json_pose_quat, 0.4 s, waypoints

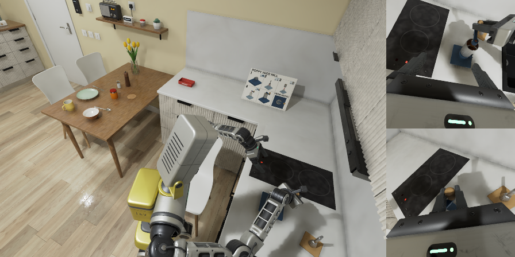R 645 153 184, 69 47 -55, 53 -84 -5, 21. L 484 288 235, 69 -19 -70, -26 -96 0, 110. Base. Camera 143 -414 1058, -6 74 -68, 99 13 6
{"right": {"position": [0.645, 0.153, 0.184], "rotation": [0.154, -0.849, -0.233, -0.449], "gripper": 0.021}, "left": {"position": [0.484, 0.288, 0.235], "rotation": [0.050, 0.912, -0.124, 0.387], "gripper": 0.110}, "base": [0.000, 0.000, 0.000]}

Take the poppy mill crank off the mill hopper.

{"right": {"position": [0.645, 0.153, 0.193], "rotation": [0.146, -0.840, -0.238, -0.466], "gripper": 0.000}, "left": {"position": [0.482, 0.289, 0.233], "rotation": [0.011, 0.901, -0.253, 0.351], "gripper": 0.094}}
